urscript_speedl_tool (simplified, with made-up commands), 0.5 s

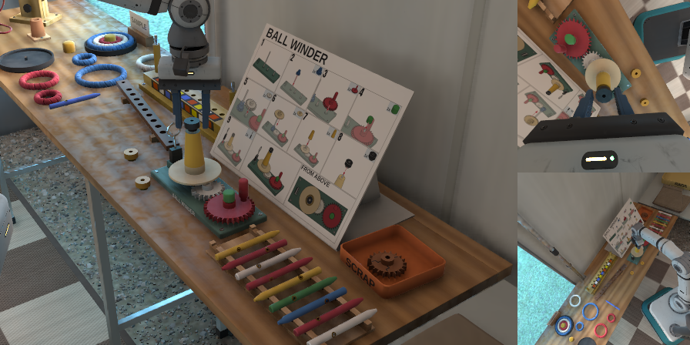R -127 593 1184, -2 100 0, -100 -2 -1, 39. Base. Camera 745, 0 51 86, 100 0 0

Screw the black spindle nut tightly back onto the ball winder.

speedl(in_tool([0.001, -0.001, 0.000, 0.01, 0.00, -2.06]), a=5)
rq_move(165)
set_base([0.000, 0.000, 0.000])
